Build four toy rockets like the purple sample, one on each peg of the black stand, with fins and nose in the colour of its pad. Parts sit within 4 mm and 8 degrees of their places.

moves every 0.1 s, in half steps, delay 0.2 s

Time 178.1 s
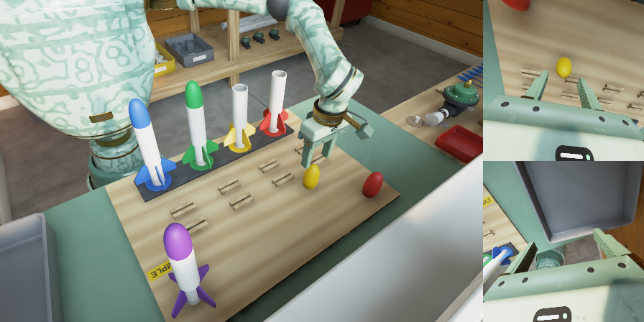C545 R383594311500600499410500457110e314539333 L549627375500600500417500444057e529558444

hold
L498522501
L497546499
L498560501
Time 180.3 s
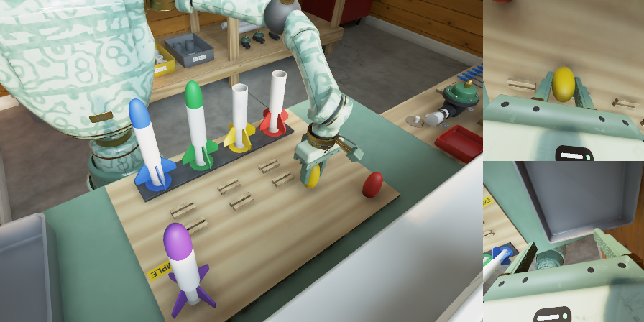C545 R383594311500600499410500457110e314539333 L548641375500600500417500444038e527563441

hold
L500498500
hold
L498496501
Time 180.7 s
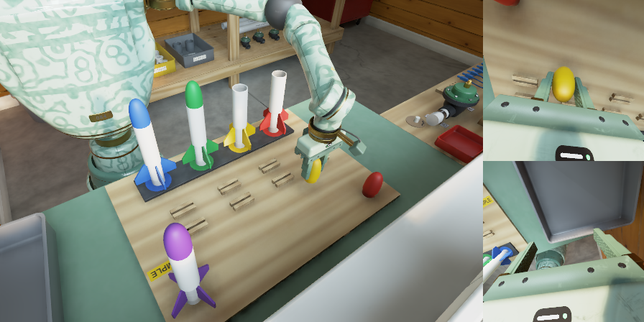C545 R383594311500600499410500457110e314539333 L548638375500600500417500444038e528562441

L488484508
L478468517
L465448527
L454434535
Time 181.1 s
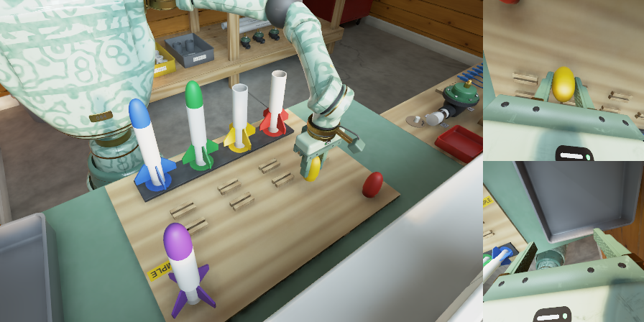C545 R383594311500600499410500457110e314539333 L546635377501600500417501444038e529560445

L442420543
L435412547
L434410550
L434410550502500503500
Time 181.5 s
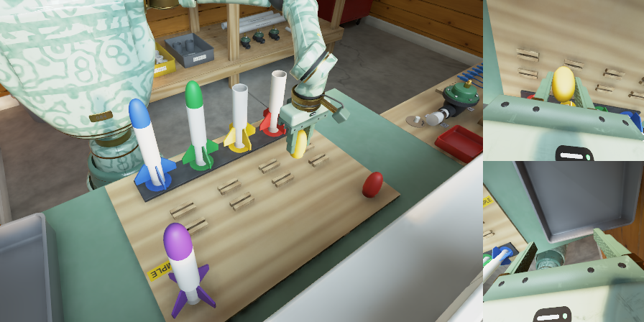C545 R383594311500600499410500457110e314539333 L534618386501600499417501444038e530553458

L434410550
L433410548
L437414546
L440422544
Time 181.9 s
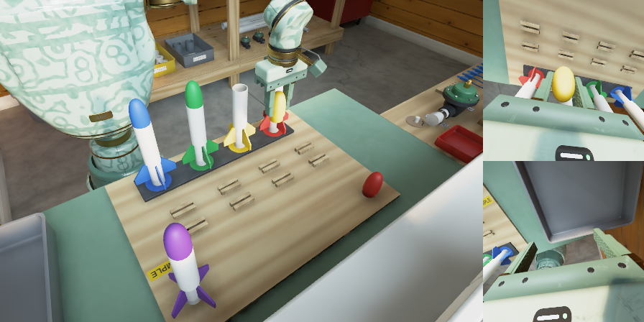C545 R383594311500600499410500457110e314539333 L520598397501600499417500444038e529549469

L443444541
L448470541501500502500
L454490535
L462500527
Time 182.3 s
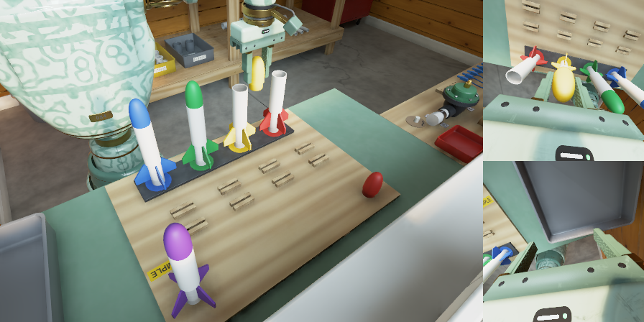C545 R383594311500600499410500457110e314539333 L508586406501600500417501444038e528547475

L479502516
hold
L498500501
hold
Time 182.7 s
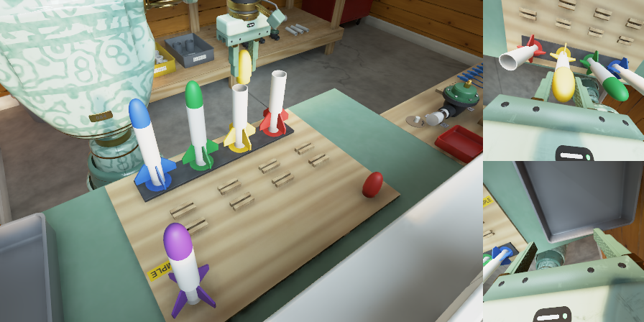C545 R383594311500600499410500457110e314539333 L503587410500600500417500444038e527547477

L498502501
L494512509
L488526515
L492526513
L495520508
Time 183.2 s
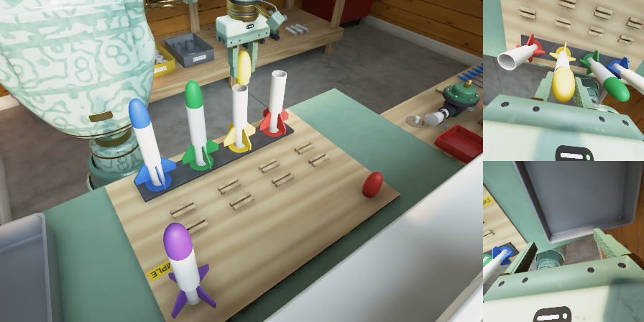C545 R383594311500600499410500457110e314539333 L502589411500600500417500444038e527548478

L498516504
L498514501
L498516501
L498518501
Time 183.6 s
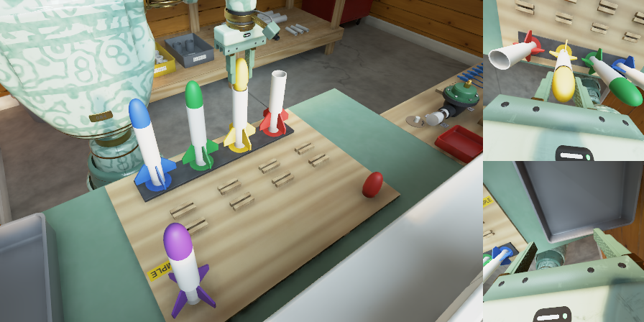C545 R383594311500600499410500457110e314539333 L502594412500600500417500444038e526549480

L500516500
L500514500
L501510502
hold
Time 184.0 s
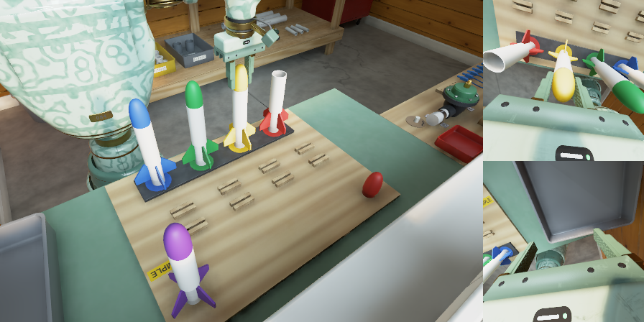C545 R383594311500600499410500457110e314539333 L502597412500600500417500444038e526550480

hold
L500506500500500500519
hold
hold
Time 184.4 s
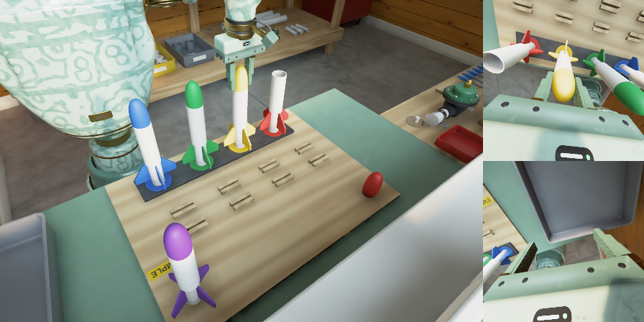C545 R383594311500600499410500457110e314539333 L502598412501600500417501444038e526550480

hold
hold
hold
L498494501
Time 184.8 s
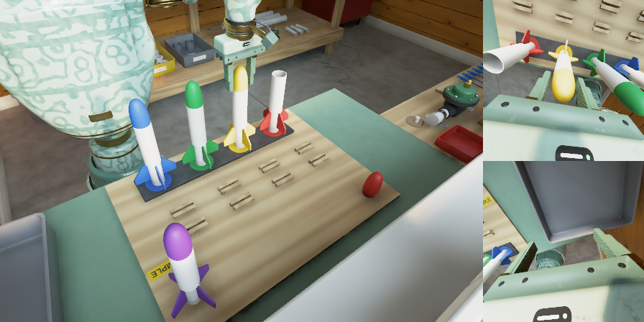C545 R383594311500600499410500457110e314539333 L502598412501600500417501445057e526550480

L498476501
L500456500
L502436499
L505426497
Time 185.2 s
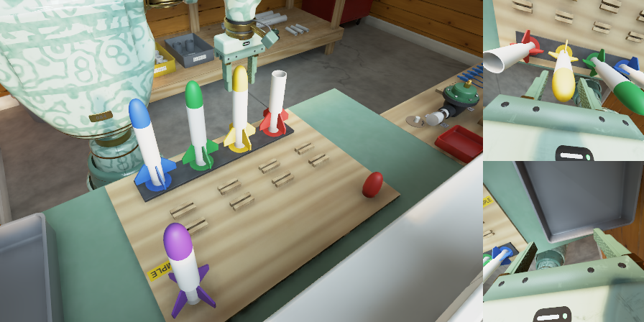C545 R383594311500600499410500457110e314539333 L502594412501600500417501444057e526549480

L518442491497498499500
L532470484
L555502474495496496500
L573528465493494493500
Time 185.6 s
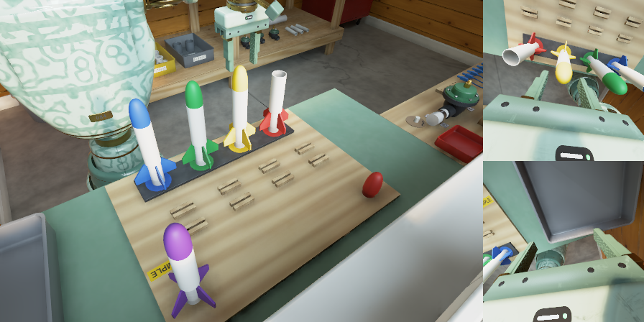C545 R383594311500600499410500457110e314539333 L504582411501600498417500444057e527547477

L589548457490492492500
L602558451489490490500
L608560449488490489500e506506484
L607560448488492489500e506502480
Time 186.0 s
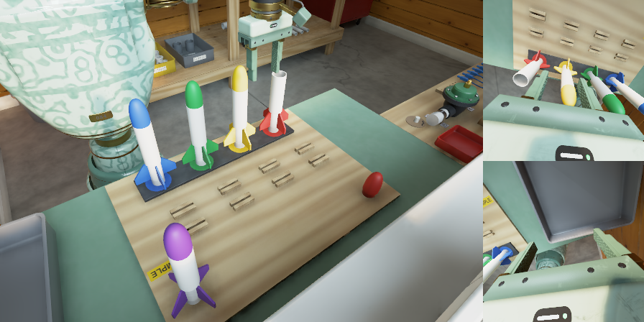C545 R383594311500600499410500457110e314539333 L521589402505600493420500440057e528549476

L607560448487492487500e506504470
L609560448487490487500
L609560448487490487500
L608560449487490487500
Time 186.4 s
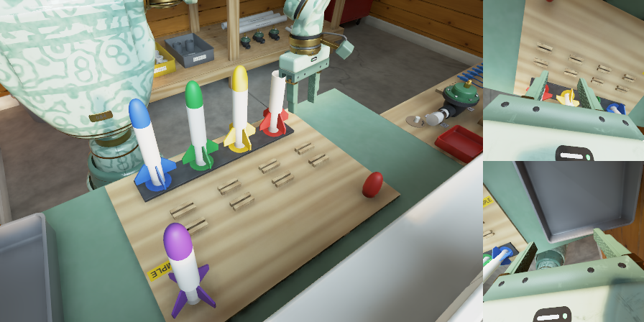C545 R383594311500600499410500457110e314539333 L544602390512598486425500434057e529550468

L608558449489492486500
L608558449489492486500
L601554454490492488500
L590548458490492488500
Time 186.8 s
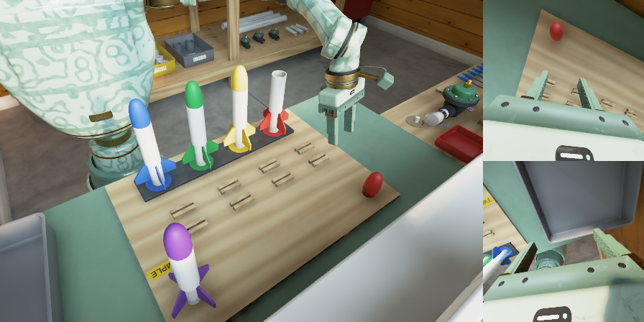C545 R383594311500600499410500457110e314539333 L568615378521596479429500429057e530554454

L571536466492494488500
L550526477495496492500
L526512488
hold
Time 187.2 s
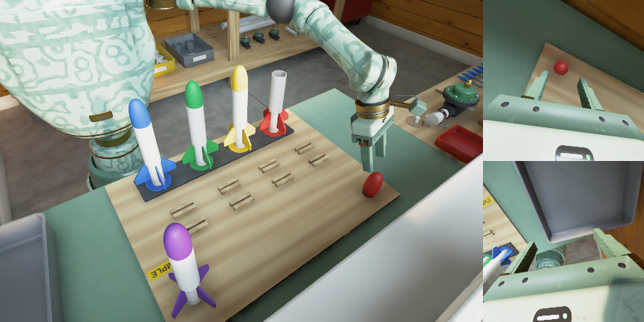C545 R383594311500600499410500457110e314539333 L585625369528593475433500426057e527561439

hold
L501500502
hold
hold
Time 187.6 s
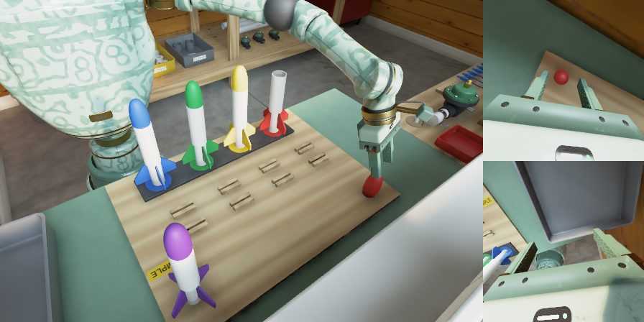C545 R383594311500600499410500457110e314539333 L587626368529592474434500425057e527561438

L498522501
L498546501
L499560498
L500564500
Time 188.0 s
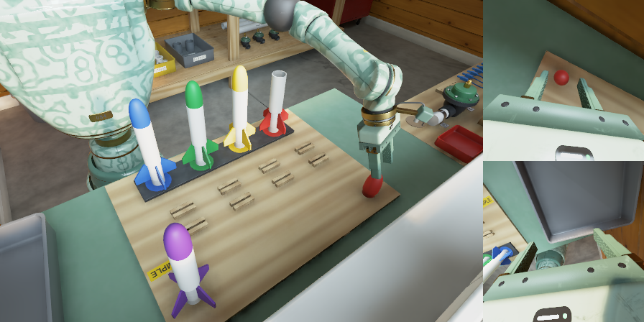C545 R383594311500600499410500457110e314539333 L587630368529592474434500425057e526564437

L499554503
L498540501
L500520500
L500506500
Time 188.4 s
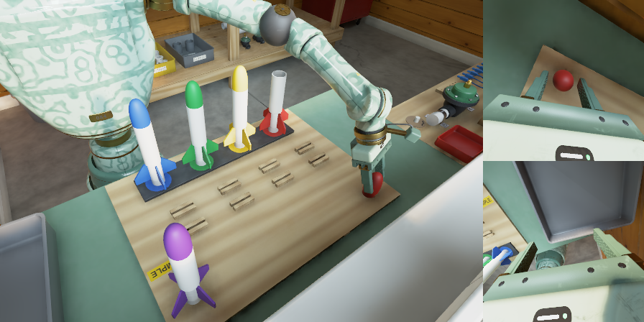C545 R383594311500600499410500457110e314539333 L587643368529592474434500425057e524570432

hold
L498498501
hold
hold
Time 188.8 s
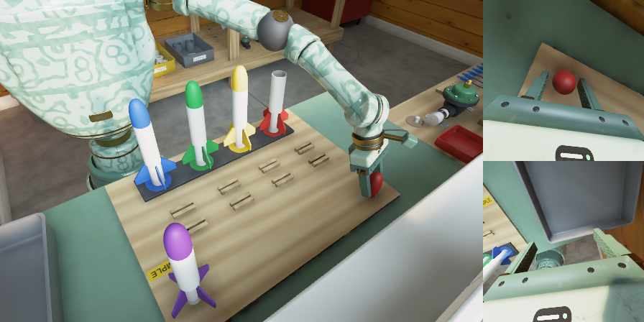C545 R383594311500600499410500457110e314539333 L587644368529592474434500425057e523571432

L500498500500500500460
L500498500500500500460
L498498501500500500460
hold
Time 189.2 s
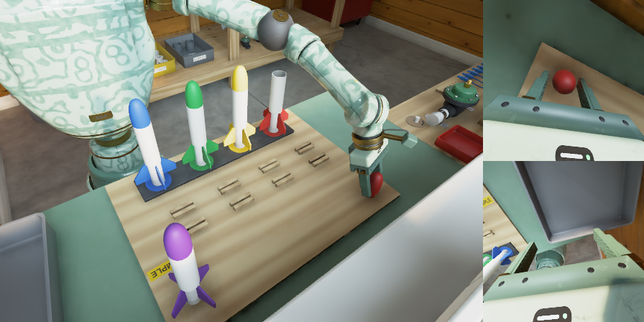C545 R383594311500600499410500457110e314539333 L587644368529592474434500425039e523571432

hold
L500488500e504486502
L500476500
L501470502
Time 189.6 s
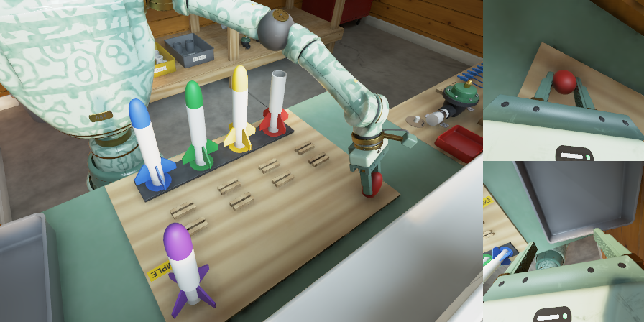C545 R383594311500600499410500457110e314539333 L587644368529592474434500425038e524570432

L499472503
L498482501
hold
L500498500
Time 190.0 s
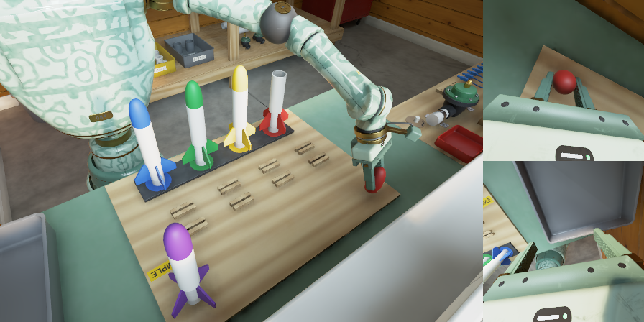C545 R383594311500600499410500457110e314539333 L587638368529592474434500425038e525566434

hold
L497496502
L489486512
L478474524
L461458542
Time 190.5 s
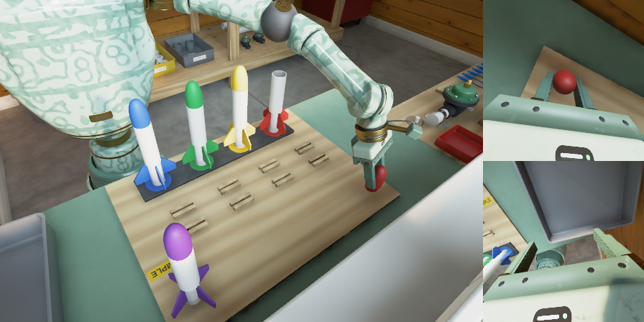C545 R383594311500600499410500457110e314539333 L586638368529592474434500425038e526565437

L448446555
L437436565
L431428571
L430426572
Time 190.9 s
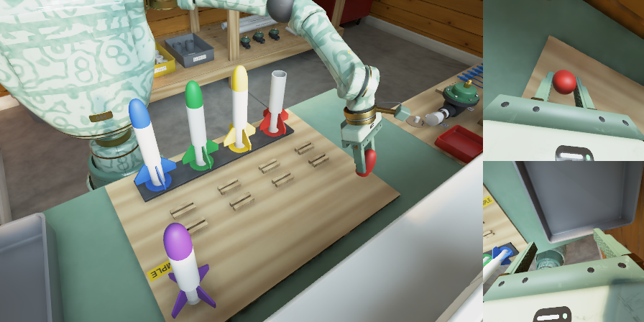C545 R383594311500600499410500457110e314539333 L576626380530592474434500425038e530557458

L428428573
L428428573
L430426572
L431426573
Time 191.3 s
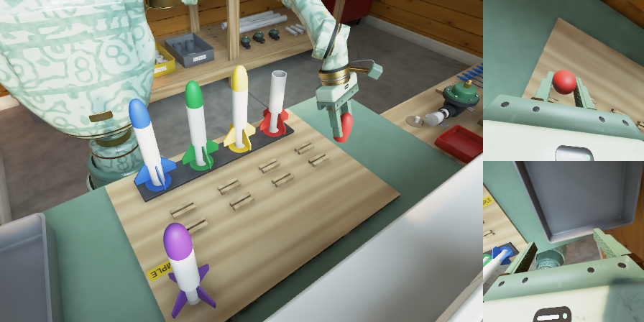C545 R383594311500600499410500457110e314539333 L562612394530592474434500425038e526553481

L431426573
L431428571e464508569
L433432570
L437448565
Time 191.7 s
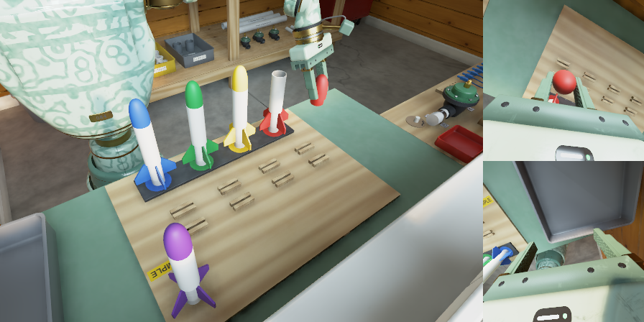C545 R383594311500600499410500457110e314539333 L547596411530592474434501425038e518553498

L444466560502500503500
L453486549
L465498537e472514530
L481502519e485512514
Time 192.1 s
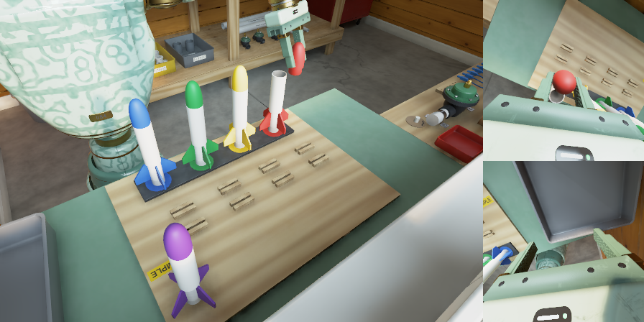C545 R383594311500600499410500457110e314539333 L535586425530592474434501425038e510554510

Le496500505
L500500500
hold
hold
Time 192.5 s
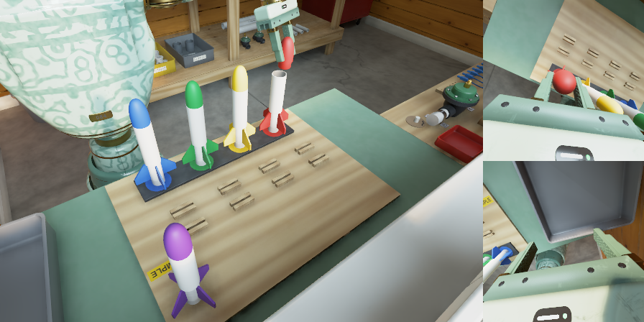C545 R383594311500600499410500457110e314539333 L531586428529592475434501425038e508555512

hold
hold
L499498503
hold
hold
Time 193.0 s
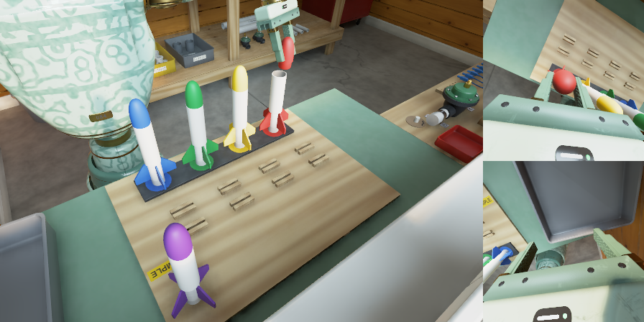C545 R383594311500600499410500457110e314539333 L531586428529592475434501425038e507555512

hold
L492514505
L485528510
L487528509
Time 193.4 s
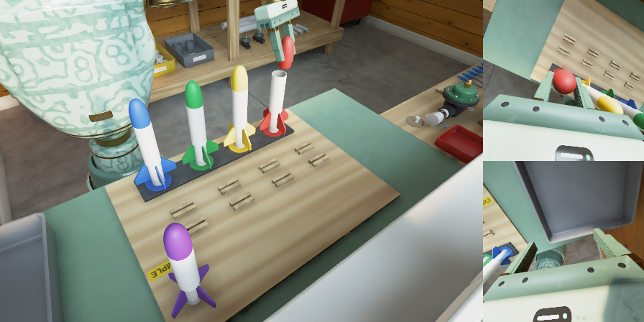C545 R383594311500600499410500457110e314539333 L531588429529592475434500425038e507555512

L493522504
L497516502
L499512503
L499514503
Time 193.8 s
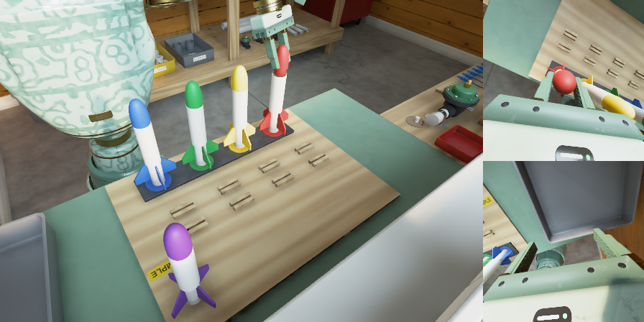C545 R383594311500600499410500457110e314539333 L529593430529592475434501425038e504556515

L500518500e498512501
L500518500
L500516500
L498510501
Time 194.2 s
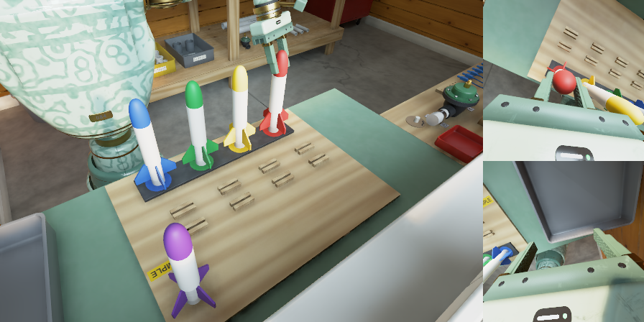C545 R383594311500600499410500457110e314539333 L529597430529592475434501425038e504558515

hold
hold
hold
L500506500499500503540
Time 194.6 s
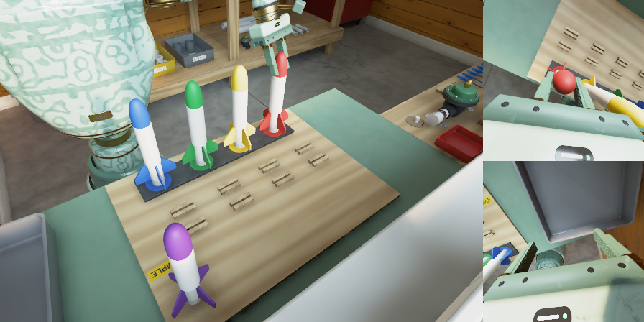C545 R383594311500600499410500457110e314539333 L529597430530592474434501425038e503558515

L500506500499500503540
L501504502500498500540
L498500501500500500532
L498498501500500500500
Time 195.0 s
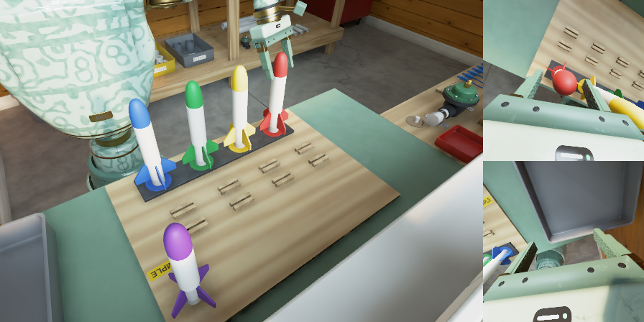C545 R384594311500600499410500457110e314539333 L529598430529592474434500425082e503558515

hold
L500488500
L498468504501500502500
L491444515503500505500
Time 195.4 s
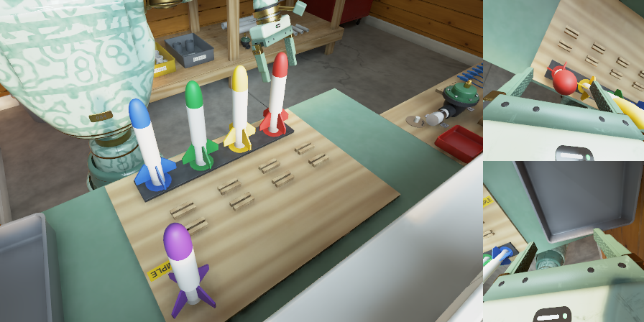C545 R383594311500600499410500457110e314539333 L529597430529592474434500425110e503558515

L482420531508500509500e502476499
L477408541511500514500e503470498
L473406546514500517500e502456499
L475418542514500515500e498452501
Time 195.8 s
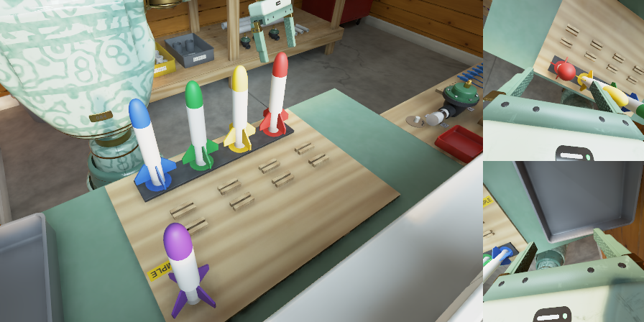C545 R383594311500600499410500457110e314539333 L526581436523595479434500425110e504553515

L480438532509500511500e492454503
L489462519507500507500e492466505
L497484509e497482502
hold
